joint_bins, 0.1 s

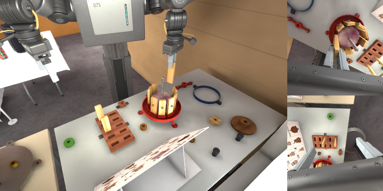R joints 135 36 -127 119 -67 27 -135, 460 -281 380, 0 0 -100, -84 -54 0, 110. L joints 118 37 -116 137 -69 10 42, 391 245 288, 0 1 -100, 59 -81 -1, 11. Torso joints 786. Base. Camera 1011 -44 669, -74 16 -65, 24 97 -3

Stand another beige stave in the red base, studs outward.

128 128 128 128 128 128 128 255 124 127 127 128 129 123 128 0 128 128 128 128
